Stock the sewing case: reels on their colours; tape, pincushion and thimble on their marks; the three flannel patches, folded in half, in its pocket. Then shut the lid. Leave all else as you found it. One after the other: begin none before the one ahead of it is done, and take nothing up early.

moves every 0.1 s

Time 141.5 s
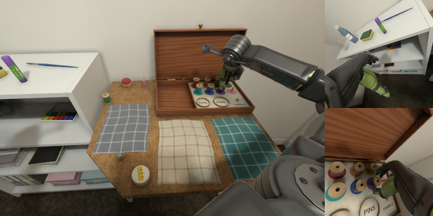C543 R569593384500600500557500582040t515520624i524574626m506574625r490540566l479539559e608556308 L385564296500600499552499415096t515512623i521394624m504394625r487393622l472396602e373553214 E469543

R497477498i500501500
R492475498500499501500
R478482497500496502500
R465490496501493502500
R458495495502492502500
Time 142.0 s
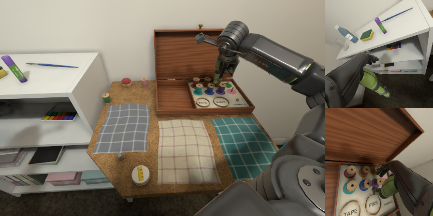C543 R558585383498600501551501586041t515519624i524575626m506575625r490540566l479539559e605555312 L385564296500600499552499415096t515512623i521394624m504394625r487393622l472396602e373553214 E469543

R456498495501492503500
R455499494501492503500
R456498494501492503500
R456498495501492503500
R456498495501492503500
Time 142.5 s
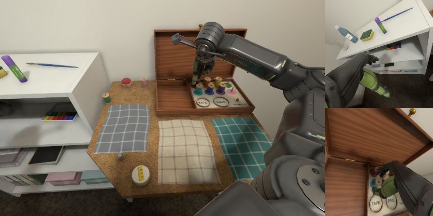C543 R536584380493600501538501592041t515519624i524575626m506575625r490540566l479539559e596556321 L385564296500600499552499415096t515512623i521394624m504394625r487393622l472396602e373553214 E469543

R456498495501492503500e480498515
R456498495502492503500e479498515
R456498495502492503500e477499515
R456498495501492503500e474498515
R456498495501492503500e475500514
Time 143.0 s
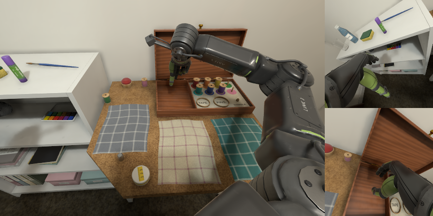C543 R509584378487599502522501597041t515519624i524575626m506575625r490540566l479539559e583555329 L386564296500600499552499415096t515512623i521394624m504394625r487393622l472396602e373553214 E469543

R456498495501492503500
R456498495501492503500
R456499495501493503500
R457500496501494502500
R456500496501495502500
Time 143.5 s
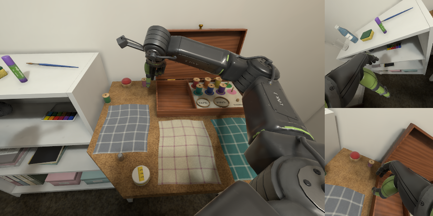C543 R484584375482598501509500600041t515519624i524575626m506575625r490540566l479539559e567555336 L386564296500600499552499415096t515512623i521394624m504394625r487393622l472396602e374553214 E469543

R456500496500496502500
R457501496500496502500
R457501497501496502500
R456500497501496502500
R456500497500496502500
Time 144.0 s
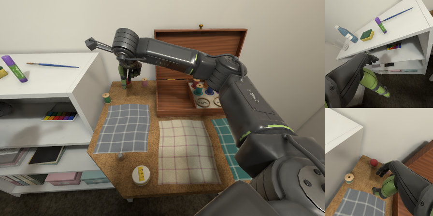C543 R462585374479598500502500600041t515519624i524575626m506575625r490540566l479539559e547555339 L386564296500600499552499415096t515512623i521394624m504394625r487393622l472396602e374553213 E469543

R457501497500496502500
R457501497500496503500
R460503497501496502500
R472510497501497501500
R484516498500498501500
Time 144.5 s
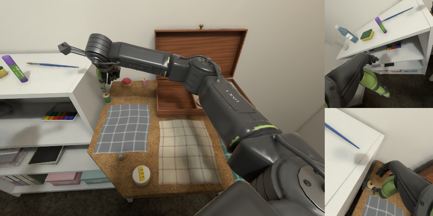C543 R440588372477597499495500600041t515519624i524575626m506575625r490540566l479539559e529556337 L386564296500600499552499415096t515512623i521394624m504394625r487393622l472396602e374553214 E469543

R494517500
R500513500
R502507499
hold
hold
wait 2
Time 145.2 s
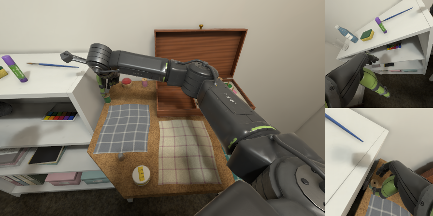C543 R438594372476597498494500600041t515519624i524575626m506575625r490540566l479539559e528559337 L386564296500600499552499415096t515512623i521394624m504394625r487393622l472396602e374553213 E469543

hold
R503499501
hold
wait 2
R500500499
R500502498
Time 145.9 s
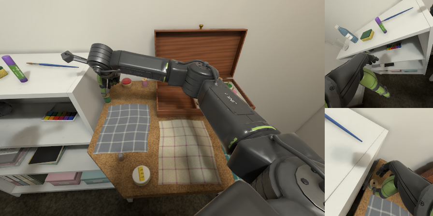C543 R439594372476597498494500600041t515519624i524575626m506575625r490540566l479539559e528559337 L386564296500600499552499415096t515512623i521394624m504394625r487393622l472396602e374553213 E469543

R500505498500500501500
R500506497
R500508498
R500509499
R500509499
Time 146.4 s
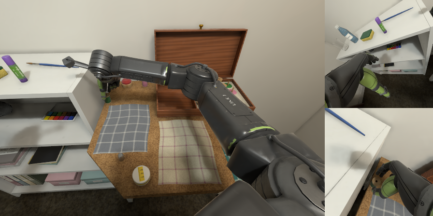C543 R438598371475597498494500600041t515519624i524575626m506575625r490540566l479539559e528561337 L386564296500600499552499415096t515512623i521394624m504394625r487393622l472396602e374553213 E469543

R501508499
R501506499
R501503500
R501501500
hold
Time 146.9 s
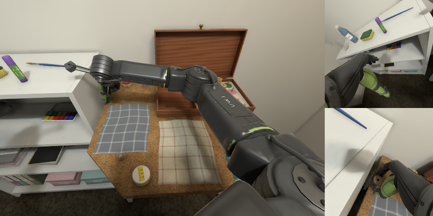C543 R438602371476597498494500600041t515519624i524575626m506575625r490540566l479539559e529562337 L386564296500600499552499415096t515512623i521394624m504394625r487393622l472396602e374553213 E469543

hold
hold
Rt500505500i500495500m500495500
hold
Rt500505500i500495500m500495500
Rt500504500i500495500m500495500
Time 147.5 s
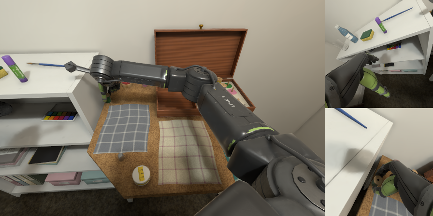C543 R438602371476597498494500600031t515524624i524570626m506570625r490540566l479539559e529563337 L386564296500600499552499415096t515512623i521394624m504394625r487393622l472396602e374553213 E469543

Rt500504500i500495500m500495500
Rt500504500i500494500m500495500
Rt500501500i500499500m500499500
Rt500507498i500497499m500497498r500500499l500500499
Rt501515496i499494498m500494497r500500497l500500497
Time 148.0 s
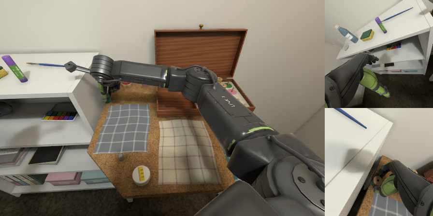C543 R438602371476597498494500600026t515526624i524566626m506566625r490540566l478539559e529562337 L386564296500600499552499415096t515512623i521394624m504394625r487393622l472396602e374553213 E469543

Rt501518495i499492498m500492497l501500497
Rr500500497
Ri499491497m500491497r500500497l501501498
Rr500500497l501501498
Rt502517495r500500497l500500498
